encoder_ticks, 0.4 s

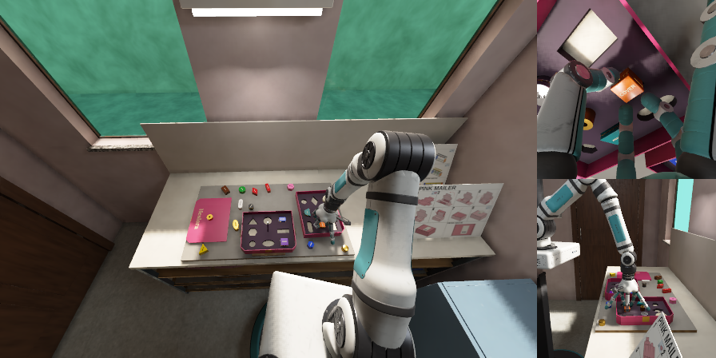R joints -1 43 117 0 20 -97, 506 11 60, 0 0 -100, -15 99 0, 37, tips 0 -26 147, 103 -34 138, 15 21 147, -16 21 147, -103 -33 138. Torso joints 738. Base. Camera 20 202 921, 64 13 -76, 20 -98 0
2033,2532,3381,2051,2279,939,37,0,-26,147,103,-34,138,15,21,147,-16,21,147,-103,-33,138,738,0,0,2048

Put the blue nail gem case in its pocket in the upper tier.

1999,2420,3489,2048,2283,922,42,0,-29,146,110,-35,132,17,23,147,-17,23,146,-112,-36,129,737,0,0,2048
